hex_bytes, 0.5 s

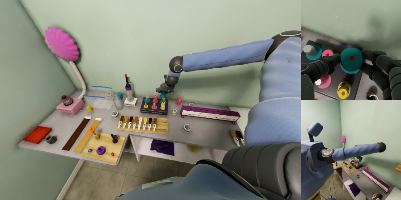R 115 557 682, -7 82 57, 99 -1 14, 37, tips 0 -30 176, 15 30 178, -15 28 178. Head -19 44. Camera 756, 0 70 71, 100 0 0

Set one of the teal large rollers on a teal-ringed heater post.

78A84B8B37F27F77FBDAF800800800800800800800800800800800
